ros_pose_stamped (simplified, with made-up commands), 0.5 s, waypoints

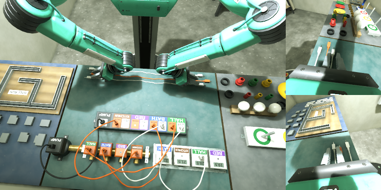R 413 -233 42, 1 -83 -56, -100 -1 0, 19. L 418 281 43, 0 81 -58, 100 0 -1, 19. Base. Camera 858 50 747, -44 -3 -90, -7 100 0
right_pose: {position: {x: 0.4134, y: -0.2325, z: 0.0420}, orientation: {x: 0.627, y: -0.624, z: 0.331, w: 0.329}}
right_gripper: {position: 0.0188}
left_pose: {position: {x: 0.4182, y: 0.2811, z: 0.0433}, orientation: {x: -0.630, y: -0.627, z: -0.323, w: 0.326}}
left_gripper: {position: 0.0188}
base: {forward: 0.0000, left: 0.0000, turn_left: 0.000}

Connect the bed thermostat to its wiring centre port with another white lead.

right_pose: {position: {x: 0.4151, y: -0.2375, z: 0.0226}, orientation: {x: 0.624, y: -0.628, z: 0.329, w: 0.327}}
left_pose: {position: {x: 0.4204, y: 0.2837, z: 0.0250}, orientation: {x: -0.631, y: -0.624, z: -0.328, w: 0.325}}
base: {forward: 0.0001, left: -0.0001, turn_left: 0.000}
